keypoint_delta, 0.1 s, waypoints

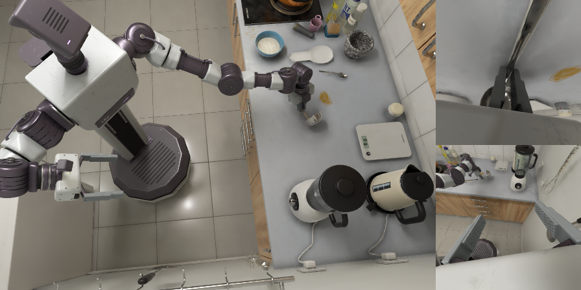R -266 765 163, 84 53 13, 31 -26 -91, 104. L 399 1232 575, 25 93 -28, 83 -6 55, 11. Camera 2120, 1 95 31, 100 -1 0

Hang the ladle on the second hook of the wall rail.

R499500500501500500501500500 L499485499490501495508499507
